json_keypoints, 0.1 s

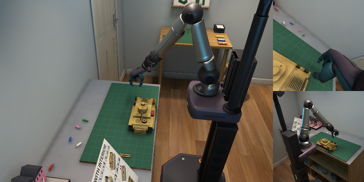R 475 -89 197, 2 0 -100, 100 0 2, 21, tips 15 22 125, 15 72 126, 6 43 72, -10 40 64, -21 39 59. Base. Camera 291 1112 1010, 12 -81 -58, -99 -15 0
{"arm": {"points": [473.3, -89.1, 317.4, 454.6, -88.6, 197.1, 495.6, -88.6, 197.7], "thumb": [15.2, 21.5, 124.7], "index": [15.3, 71.7, 125.7], "middle": [6.4, 43.3, 71.6], "ring": [-10.1, 40.1, 64.2], "little": [-21.2, 38.7, 59.1]}, "base": [0.0, 0.0, 0.000]}

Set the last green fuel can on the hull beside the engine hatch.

{"arm": {"points": [474.1, -89.4, 327.9, 454.8, -89.2, 207.7, 496.5, -89.2, 208.2], "thumb": [15.3, 21.4, 124.9], "index": [14.9, 71.7, 125.8], "middle": [6.4, 43.3, 73.6], "ring": [-10.1, 40.2, 65.1], "little": [-20.8, 38.7, 59.4]}, "base": [-0.1, 0.0, 0.000]}
